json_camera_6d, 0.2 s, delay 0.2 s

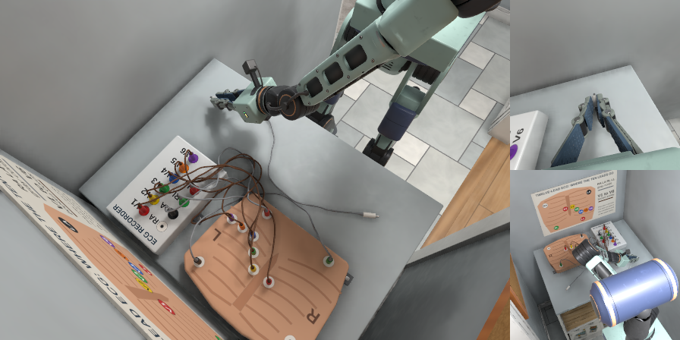R -91 -185 929, -64 -16 75, 58 -74 34, 11. Base. Camera 828, -5 -39 -92
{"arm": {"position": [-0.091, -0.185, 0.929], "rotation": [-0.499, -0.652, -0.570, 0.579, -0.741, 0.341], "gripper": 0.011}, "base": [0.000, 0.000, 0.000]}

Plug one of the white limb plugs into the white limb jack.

{"arm": {"position": [-0.100, -0.191, 0.873], "rotation": [-0.327, -0.837, -0.438, 0.730, -0.518, 0.446], "gripper": 0.000}, "base": [0.000, 0.000, 0.000]}
